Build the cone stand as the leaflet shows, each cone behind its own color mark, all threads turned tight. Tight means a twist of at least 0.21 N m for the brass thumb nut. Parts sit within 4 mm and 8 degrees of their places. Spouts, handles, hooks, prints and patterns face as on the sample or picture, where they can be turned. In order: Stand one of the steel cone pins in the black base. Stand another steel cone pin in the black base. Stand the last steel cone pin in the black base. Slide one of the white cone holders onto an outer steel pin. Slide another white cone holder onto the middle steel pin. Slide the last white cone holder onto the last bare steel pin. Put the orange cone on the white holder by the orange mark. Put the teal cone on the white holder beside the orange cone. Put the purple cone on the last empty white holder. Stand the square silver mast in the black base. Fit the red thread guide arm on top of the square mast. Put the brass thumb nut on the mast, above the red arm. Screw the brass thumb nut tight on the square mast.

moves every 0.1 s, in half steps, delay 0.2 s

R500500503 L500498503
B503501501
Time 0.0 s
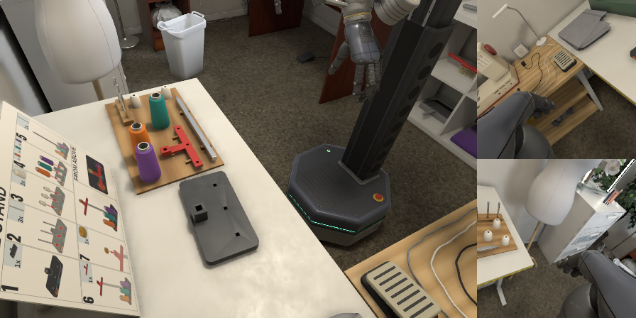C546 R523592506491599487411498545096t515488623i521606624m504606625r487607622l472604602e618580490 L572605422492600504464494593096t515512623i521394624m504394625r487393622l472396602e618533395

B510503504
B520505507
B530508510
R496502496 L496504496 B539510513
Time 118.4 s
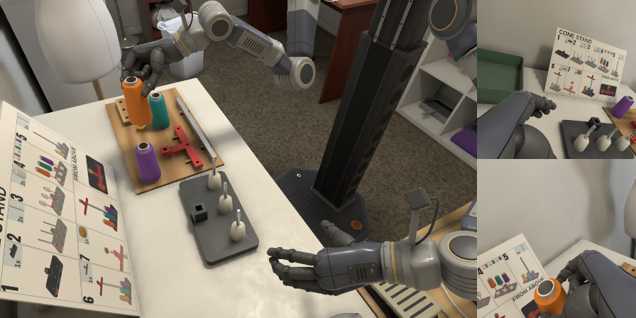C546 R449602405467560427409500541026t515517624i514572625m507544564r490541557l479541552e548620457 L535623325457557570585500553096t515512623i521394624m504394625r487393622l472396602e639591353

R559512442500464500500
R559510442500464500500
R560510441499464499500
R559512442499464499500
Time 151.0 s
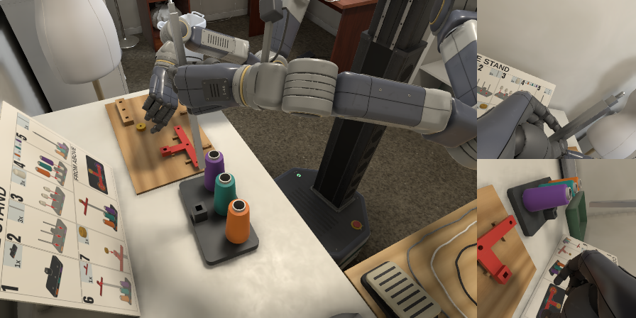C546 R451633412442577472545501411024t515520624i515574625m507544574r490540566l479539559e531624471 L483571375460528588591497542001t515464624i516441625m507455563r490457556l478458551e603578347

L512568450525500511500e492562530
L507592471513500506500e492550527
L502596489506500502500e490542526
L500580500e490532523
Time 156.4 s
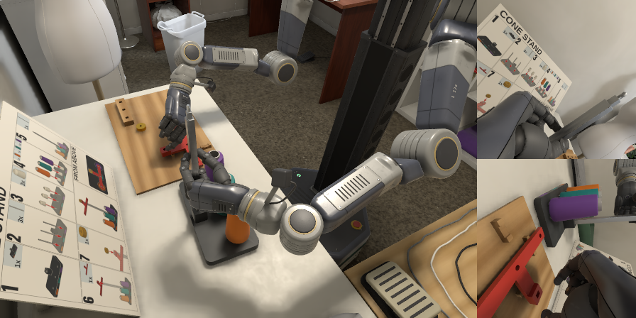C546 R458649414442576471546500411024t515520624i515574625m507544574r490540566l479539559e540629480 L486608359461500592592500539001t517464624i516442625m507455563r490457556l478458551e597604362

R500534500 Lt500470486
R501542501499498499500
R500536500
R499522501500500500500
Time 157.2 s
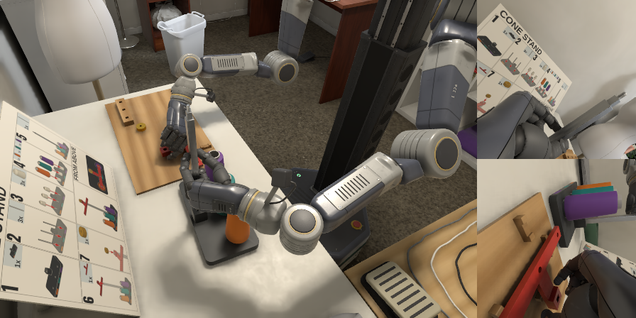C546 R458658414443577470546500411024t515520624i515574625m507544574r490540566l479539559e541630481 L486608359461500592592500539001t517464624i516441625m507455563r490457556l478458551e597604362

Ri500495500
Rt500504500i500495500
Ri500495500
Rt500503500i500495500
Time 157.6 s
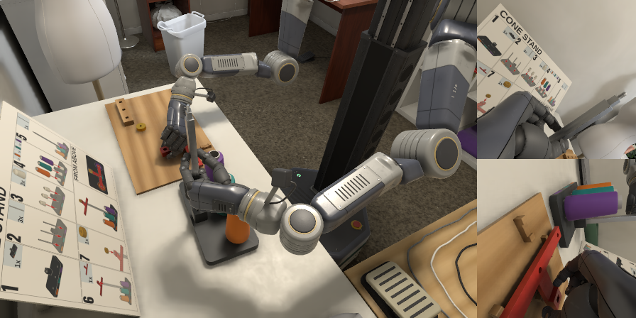C546 R458658414443577470546500411018t515524624i515570625m507544574r490540566l479539559e541630481 L486608359461500592592500539001t517464624i516441625m507455563r490457556l478458551e597604362

Rt500503500i500495500
Rt499503500i500495500
Rt499500500i500498500
Rt501508498i502491497m500500499r500500498l500500499
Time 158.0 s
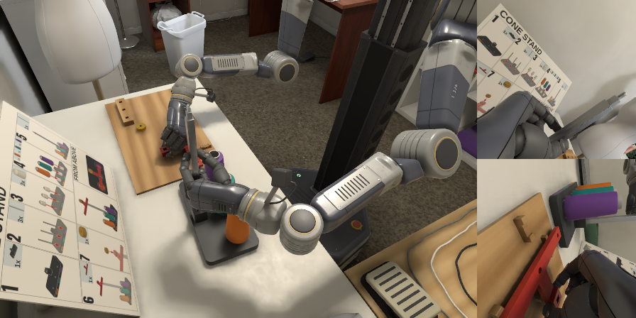C546 R458658414443577470546500411012t515527624i515564626m507544574r490540566l479539559e541630481 L486608359461500592592500539001t517464624i516441625m507455563r490457556l478458551e597604362

Rt502517495i503483494m500500497r500500497l500500497
Rt502523493i503479492r500500497l501500497 Lt499470486i506529485
R501496501i503480492m500500497r500500497
R501476501t502523493i504479492m500500497r500500497l501501497
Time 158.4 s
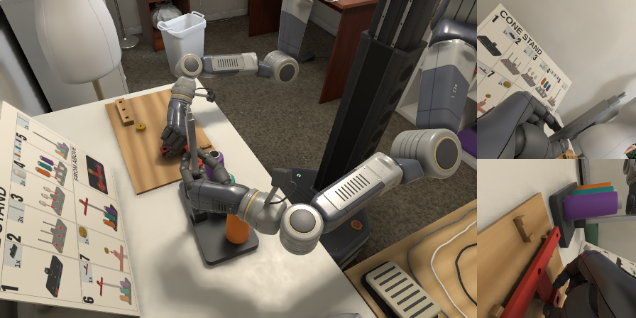C546 R458658414443577470546500411010t515528624i516562625m507544572r490540564l479539557e541630481 L486608359461500592592500539001t517464624i516441625m507455563r490457556l478458551e597604362

R501454499m500500497r500500497
R504428493m500500497r500500497l500500498
R508408485m500500497r500501497l500500498
R514398478501502499500e479482460
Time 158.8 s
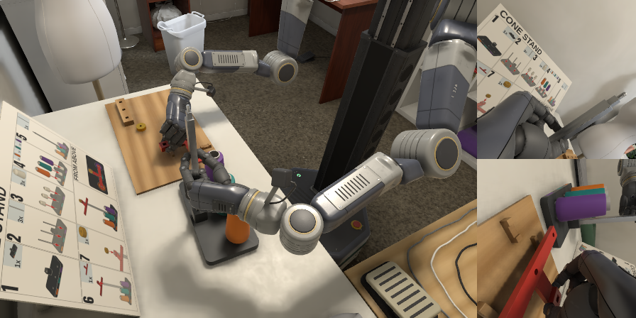C546 R458651413443577470546500411009t515529624i517562625m507544568r490540560l479540554e540630481 L486608359461500592592500539001t517464624i516441625m507455563r490457556l478458551e597604362

R517394472t503522492m500500497r500501498l500501498
R518394468501504499500
R518396468500504497500m500501498r499501498l500501499
R519396466500502497500
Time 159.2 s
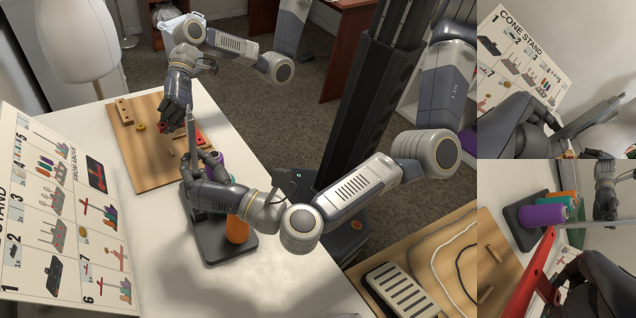C546 R461629408443577471545500411009t515529624i517562625m507544565r490541558l479540552e536626473 L486608359461500592592500539001t517464624i516441625m507455563r490457556l478458551e597604362

R518396468501502499500
R518396468501504499500t504521493i502478491m500500499r500502499l500501500e469448441
R519396466501504499500e474442439
R522396466500502497500
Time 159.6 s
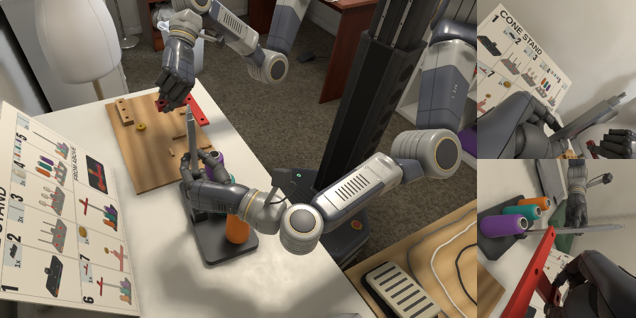C546 R465606401443578473543500410009t515529624i517562625m507545563r490542556l478541551e529618463 L486608359461500592592500539001t517464624i516441625m507455563r490457556l478458551e597604362

R522396466500502497500
R523402459501504499500
R529410449
R537428434500502500500 Lt498471486
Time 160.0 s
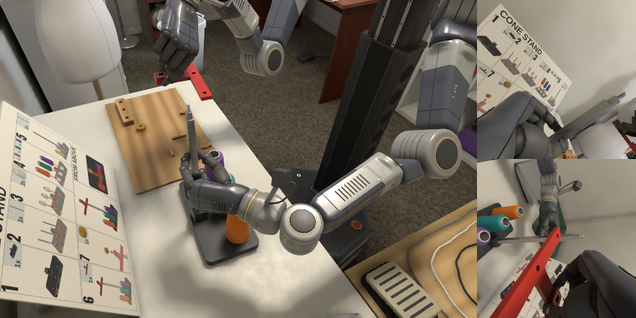C546 R470583393444579475541500409010t517529624i515562625m507545563r490543556l478542551e523605450 L486608359461500592592500539001t517464624i516441625m507455563r490457556l478458551e597604362

R545450419
R550478410499502499500e530466466
R552500410e536478471
R545512422
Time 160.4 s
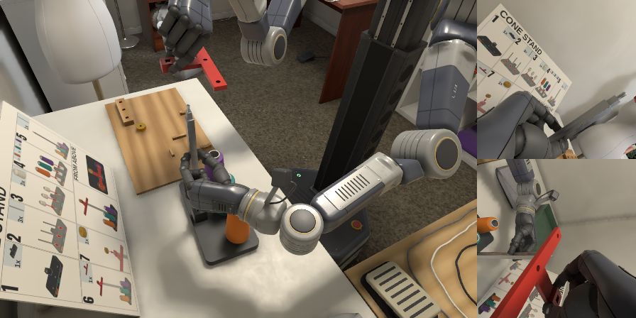C546 R478570377444580477539500408010t517529624i515562625m507545563r490543556l478542551e522591441 L486608359461500592592500539001t516464624i516441625m507455563r490457556l478458551e597604362

R534514440
R518510468
hold
R500500503t501522493
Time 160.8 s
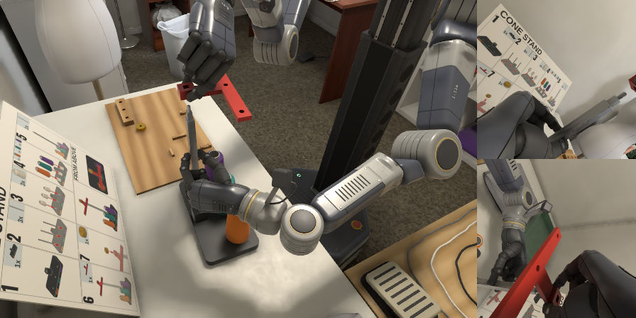C546 R487572361444580477538500408010t517529624i515562625m507545563r490543556l478542551e529588436 L486608359461500592592500539001t516464624i516442625m507455563r490457556l478458551e597604362

hold
hold
hold
R499500504
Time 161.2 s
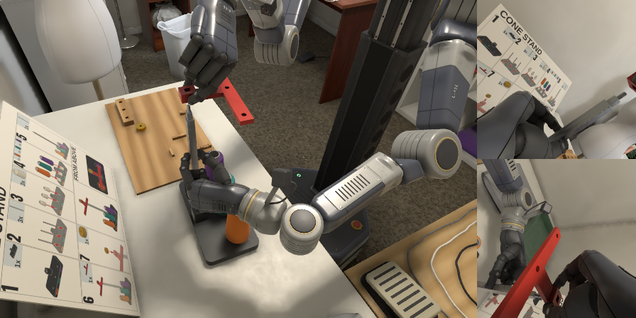C546 R487572361444580477538500408010t516529624i515562625m507545563r490543556l478542551e529588436 L486608359461500592592500539001t516464624i516441625m507455563r490457556l478458551e597604362

hold
R499500504
hold
hold
R499510501504496498500
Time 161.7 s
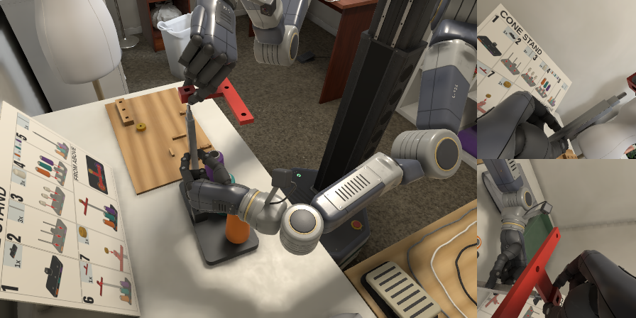C546 R487573361444580476539500408010t516529624i515562625m507545563r490543556l478542551e529588436 L486608359461500592592500539001t516464624i516441625m507455563r490457556l478458551e597604362

R497520500507492498500
R497520500
R499518501
R500516503500500500500
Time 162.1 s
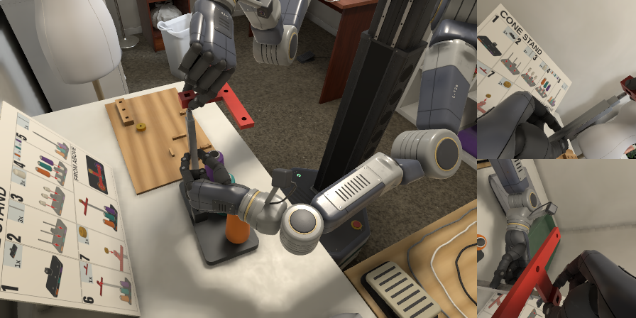C546 R487575361446581477542502409010t516529624i515562625m507545563r490543556l478542551e529588436 L486608359461500592592500539001t516464624i516442625m507455563r490457556l478458551e597604362

R500514503
R499514501
R499514501
R500510503
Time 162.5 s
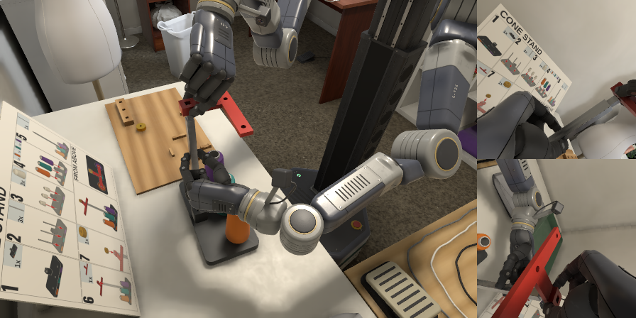C546 R487579361446581477542502409010t516529624i515562625m507545563r490543556l478542551e529591437 L486608359461500592592500539001t516464624i516441625m507455563r490457556l478458551e597604362

hold
hold
hold
R500506503t500522493
R500512503t500517495i503483494
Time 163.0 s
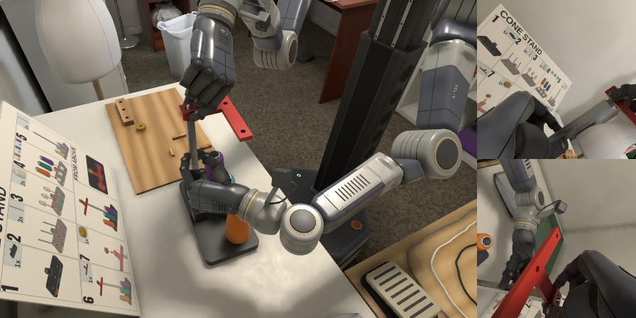C546 R487581360446581477542502409010t516529624i515562625m507545563r490543556l478542551e530592438 L486608359461500592592500539001t516464624i516441625m507455563r490457556l478458551e597604362

R500510503t500506499i501494499
Rt501499500i500501500 Lt497471487i506530485
Rt501498500i500502500
Rt501497500i500503500
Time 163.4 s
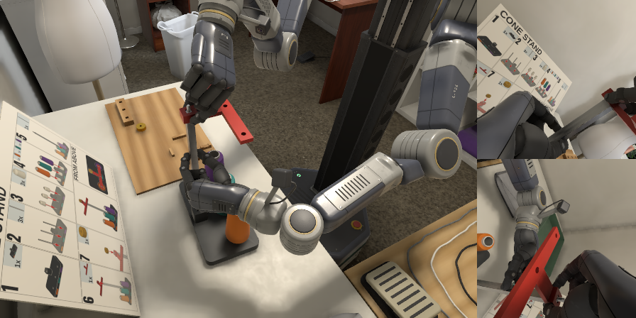C546 R487583361446581477542502409011t515528624i515563626m507545563r490543556l478542551e530593439 L486608359461500592592500539001t516464624i516441625m507455563r490457556l478458551e597604362

Rt501496500i500504500
Rt500492500i500510500m500499505r500498504l501498502
Rt499494500i500508500m500499506r500499503l500499503
Rm500500506r500498506l501498506
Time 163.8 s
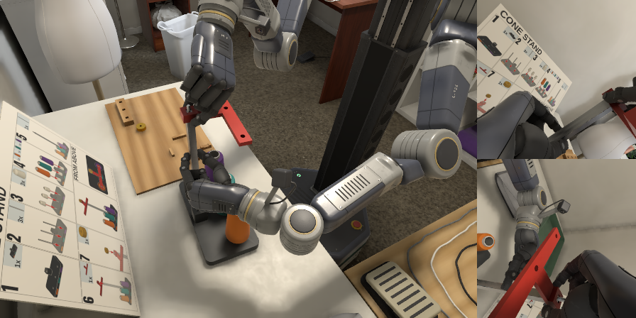C546 R487583361446581477542502409017t516524624i515567626m507545563r490543556l478542551e530594439 L486608359461500592592500539001t516464624i516442625m507455563r490457556l478458551e597604362

Rm499500506r500499504
R500496503m499500505r500500504l500500503
R502480504m500500504r500500502l500500502
R504464504m500500502r500500502l500500502
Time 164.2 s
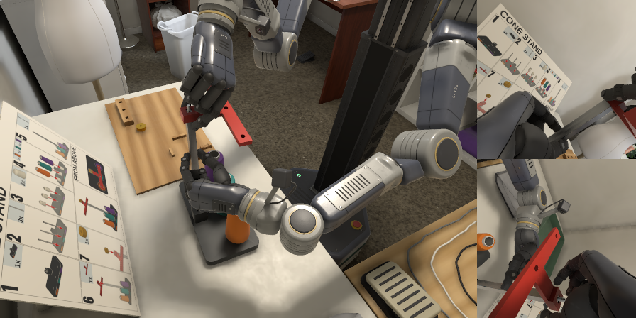C546 R487583361446581477542502409025t516519624i515574626m507544570r490541562l479539557e530594439 L486608359461500592592500539001t516464624i516442625m507455563r490457556l478458551e597604362

R506458505r500500502
R506458505r500500502
R504474504r500499501
Rr500499501
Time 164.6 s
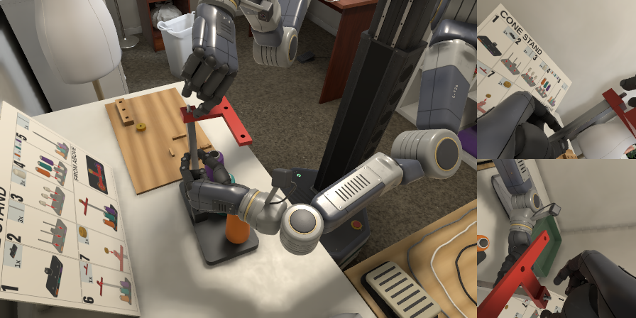C546 R488575361446581477542502409025t516519624i515574626m506544574r490541565l478539559e529590437 L486608359461500592592500539001t516464624i516442625m507455563r490457556l478458551e597604362

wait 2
Ri500502500m500500501
Rt499493501i501510501m500501510
Rt499482501i503519501m499512532
Rt500474499i505525499m499541546
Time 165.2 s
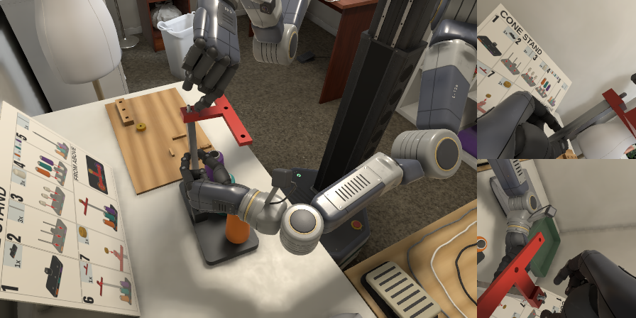C546 R488573361446581477542502409026t515518624i515576626m506544575r490540566l478539559e529588436 L486608359461500592592500539001t516464624i516442625m507455563r490457556l478458551e597604362

Rt500477498i506521498m500554538
Ri505512497m501547516
Ri503504499m501525502
Rm501511499
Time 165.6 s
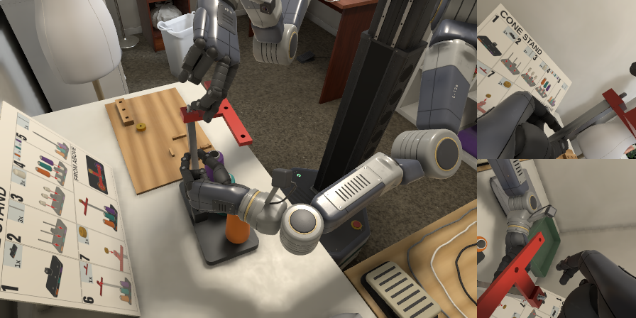C546 R488573361446581477542502409091t515491624i521604625m505589626r490540566l478539559e529588436 L486608359461500592592500539001t516464624i516442625m507455563r490457556l478458551e597604362

hold
hold
hold
R496462507500502500500
R491430513500506497500t500508501i500496501m500496500
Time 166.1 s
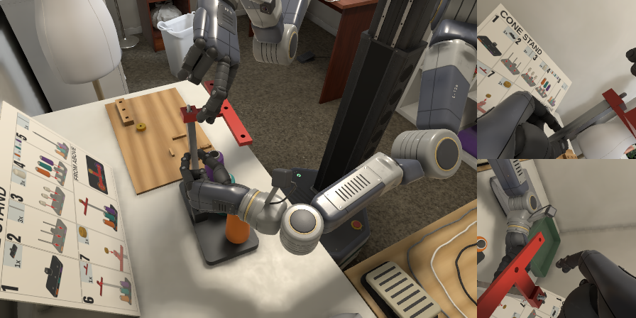C546 R488573361446581477542502409096t515488623i523606624m506606625r490540566l478539559e529588436 L486608359461500592592500539001t516464624i516442625m507455563r490457556l478458551e597604362

R477438533497516492500t500516501i500488501m500488500e488458489
R462470555495526488500t500515501i500487501m500488500e489488501
R455514567495530485500t500512500i501489500m500488500e488524513
R450552568496532483500t500513500i501489500m500488500e493552523
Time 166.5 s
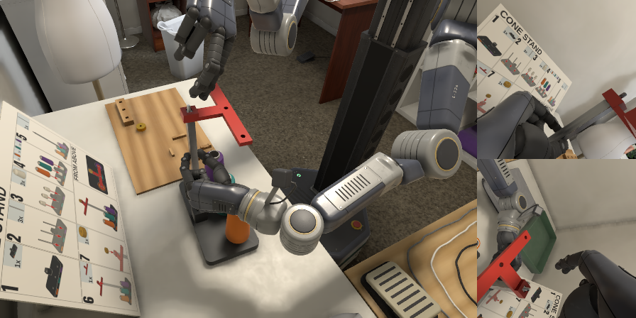C546 R486563364447582480536501407089t515497624i523600626m506601625r490540566l478539559e527580434 L486608359461500592592500539001t516464624i516442625m507455563r490457556l478458551e597604362

R452572567498532485500t500512500i500489500m500488500
R453574565496532486500t500506500i500489500m500488500
R453576565495532485500t500503500i500496500m500495500
R455576567495530485500t500502500i500496500m500495500
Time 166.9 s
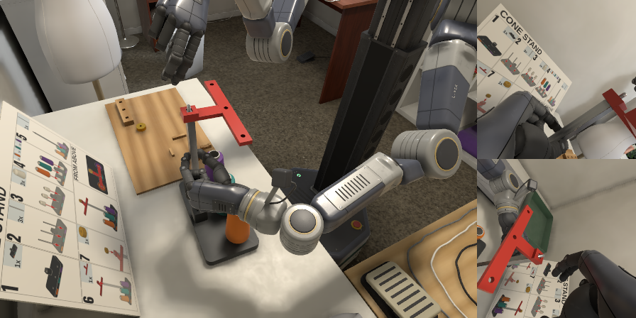C546 R476572379453588489514494401056t515513624i524584626m506585625r490540566l478539559e525589438 L486608359461500592592500539001t516464624i516442625m507455563r490457556l478458551e597604362

R455576567496530486500t500504499i500497499m500498499r500500499
R453574565496532486500t500501500i500498500m500498500r499500500
R454574564496532483500t501505500i500496500m500497500r500500499
R453576565496532483500t500499500i500500501m500499500r500500501
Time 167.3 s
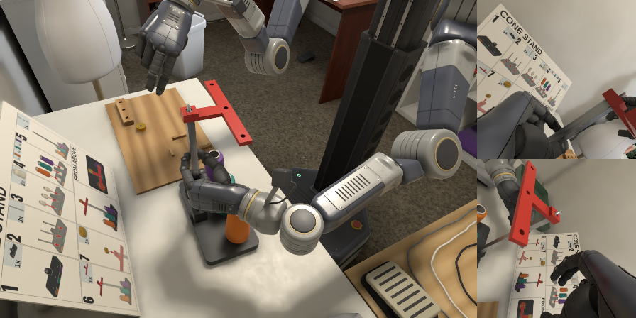C546 R466589393461592495489490401045t515517624i524577625m506577625r490540566l478539559e526602447 L486608359461500592592500539001t516464624i516442625m507455563r490457556l478458551e597604362

R453576565496530486500i500501500e510534531
R453576565496530486500m500501500
R456576565496530486500
R455576567495532485500
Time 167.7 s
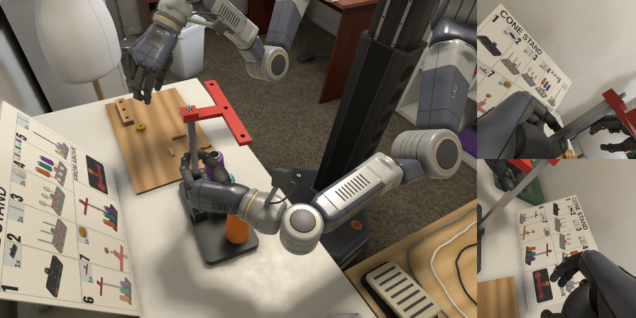C546 R456606407472596500465490407042t515518624i524576626m506576625r490540566l478539559e527611454 L486608359461500592592500539001t516464624i516442625m507455563r490457556l478458551e597604362

R453576565495532485500
R453576565496530486500
R455576567496530486500
R456574565496532486500
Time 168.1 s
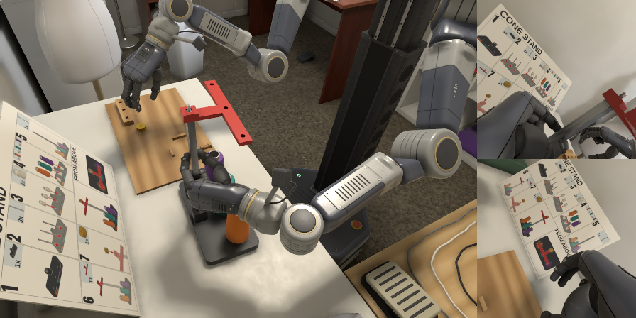C546 R446623422484599502443492419044t515517624i524577626m506576625r490540567l478539559e528617461 L486608359461500592592500539001t516464624i516442625m507455563r490457556l478458551e597604362

R457574561496530486500
R462570555496524489500e489500509
R474564538498516493500
R487552521498510496500
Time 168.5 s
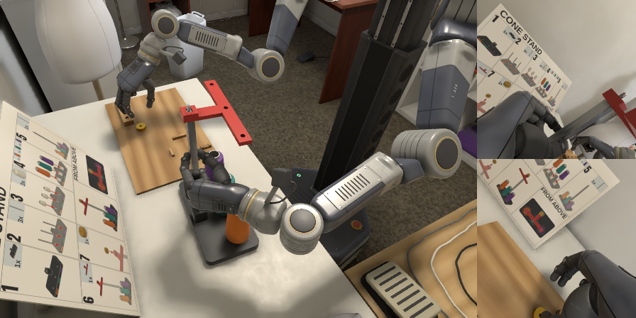C546 R437639436496600501425498434044t515517624i524577626m506576625r490540567l478539559e526619465 L486608359461500592592500539001t516464624i516442625m507455563r490457556l478458551e597604362

R496530510
R500508503
Rr500500499
hold
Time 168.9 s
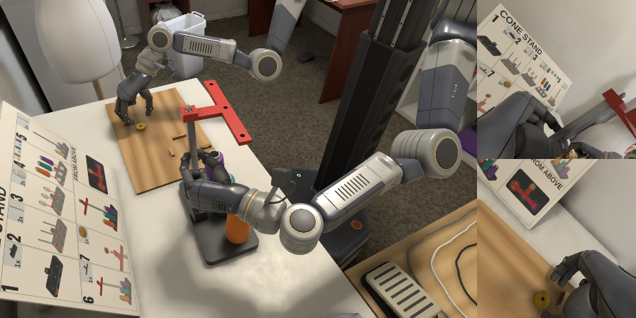C546 R433651441500600500419500441044t515517624i524577626m506576625r490540567l478539559e526620467 L486608359461500592592500539001t516464624i516442625m507455563r490457556l478458551e597604362

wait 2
R501498499
hold
R501498499
hold
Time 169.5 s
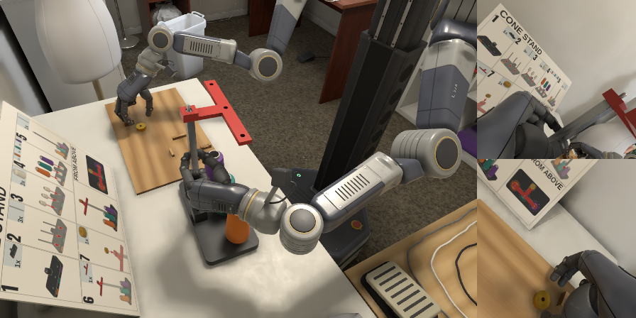C546 R433651441500600500419500441044t515517624i524577626m506576625r490540566l478539559e526620467 L486608359461500592592500539001t516464624i516442625m507455563r490457556l478458551e597604362

hold
hold
R500516500
R500534500
R499542501
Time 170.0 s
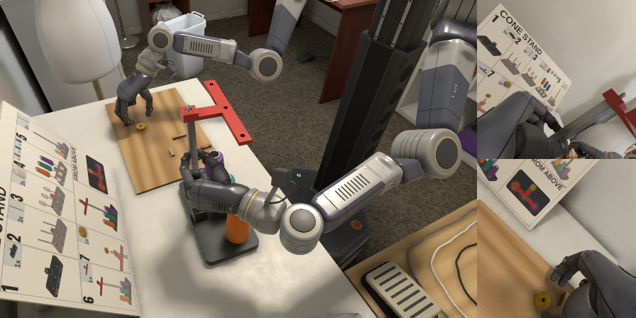C546 R433651441500600500419500441044t515517624i524577626m506576625r490540566l478539559e526620467 L486608359461500592592500539001t516464624i516442625m507455563r490457556l478458551e597604362

R499538501500502500500
R501522501
hold
R500500500
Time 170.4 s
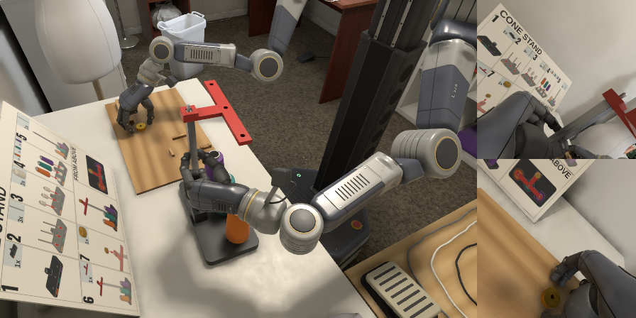C546 R433659441500600500419500441044t515517624i524577626m506576625r490540566l478539559e527621469 L486608359461500592592500539001t516464624i516442625m507455563r490457556l478458551e597604362

R500500500t500504500i500495500m500496500
Rt500505500
Ri500494500m500496500
Rt500503500i500494500m500496500
Rt500503500i500494500m500496500
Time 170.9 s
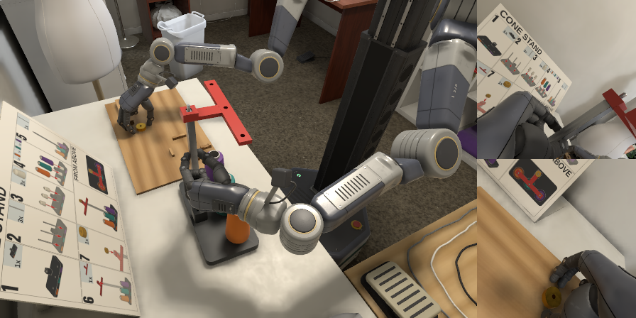C546 R433659441500600500419500442040t515519624i524574626m506574625r490540566l478539559e527621469 L486608359461500592592500539001t516464624i516442625m507455563r490457556l478458551e597604362

Rt500503500i500494500m500496500
Rt500503500i500494500m500496500
Rt500504500i500494500m500496500
Rt500499500i500499499m500496500
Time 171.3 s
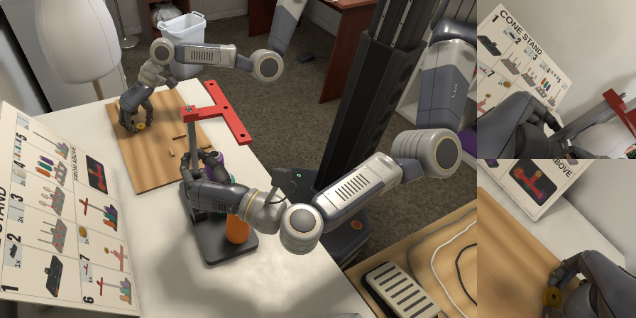C546 R433659441500600500419500441028t515524624i524566626m506568625r490540566l478539559e527621469 L486608359461500592592500539001t516464624i516442625m507455563r490457556l478458551e597604362

Rm500496500
Rm500495500
Rt500504500i499498500m500499500
Rt501512498i499495499m500497498r500500498l501500499
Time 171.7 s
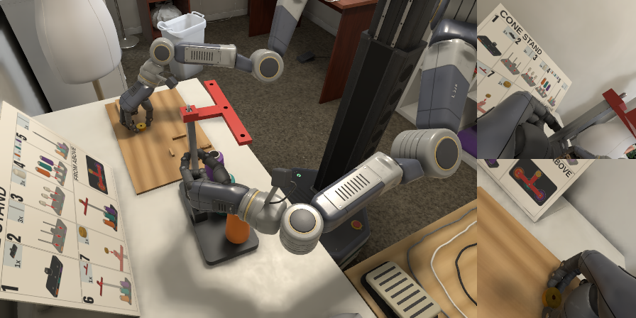C546 R433659441500600500419500441026t515523624i524563625m506564625r490540566l478539559e527621469 L486608359461500592592500539001t516464624i516442625m507455563r490457556l478458551e597604362

Rt501517496i499493498m500496497r500500497l501500497 Lt496471486i506530484
R501496501t501515496r500500497
R501478501i499492498m500493498r500500497l501500497
R501452499500498500500r500500497
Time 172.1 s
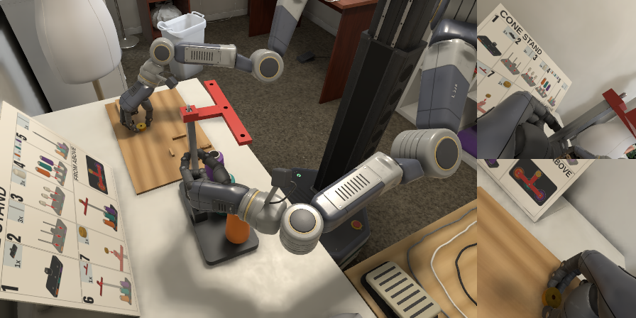C546 R433659441500600500419500441023t515525624i524563625m506563625r490540564l479539558e527621469 L486608359461500592592500539001t516464624i516442625m507455563r490457556l478458551e597604362

R506426490500494500500t501513497r500500497l500500498
R516410479500492500500t501515497m499493497r500500497l500500498
R523408465500486500500t502517496i498491497m499492497l500500498
R531414453501480499500t502519495i498490497m499491496r500501498l500501498e487472467
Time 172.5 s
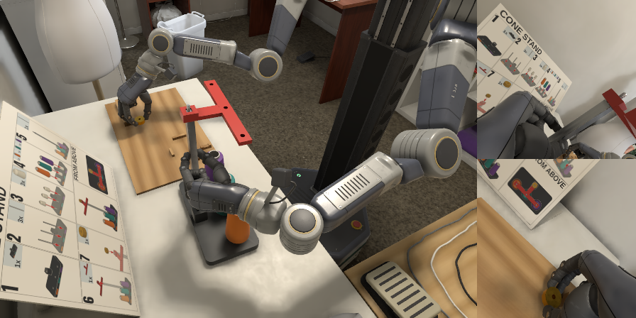C546 R433650440500600500420500440022t515526624i524562625m507563625r490540561l479540555e526620467 L486608359461500592592500539001t516464624i516442625m507455563r490457556l478458551e597604362

R539422444501476499500t502520494r500501498l500501498e489472464
R541428438500474500500
R544432435500472500500r500501499l500501499
R544432435499472499500
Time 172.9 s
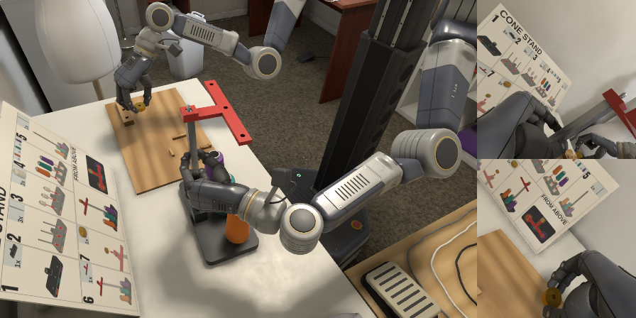C546 R440631430500600501429500430022t515526624i524562625m506563625r490540558l478540552e524615461 L486608359461500592592500539001t516464624i516442625m507455563r490457556l478458551e597604362

R545434433499470499500
R544436432500470500500i498489496r499501499
R545436431500472500500
R545434433500472500500
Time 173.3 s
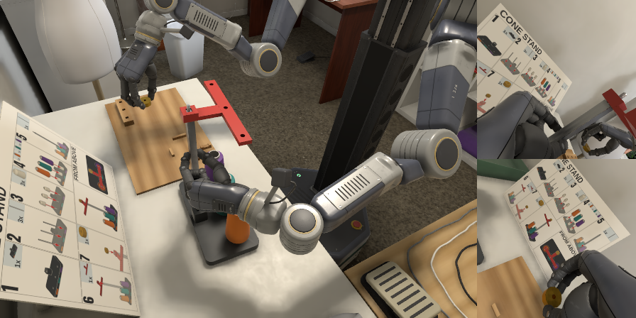C546 R449617415500600500446500416022t515526624i524562625m506563625r490541557l478541551e522608455 L486608359461500592592500539001t516464624i516442625m507455563r490457556l478458551e597604362

R545434433499472499500
R545434433499472499500e496444462
R545434433500470500500
R545434433500470500500
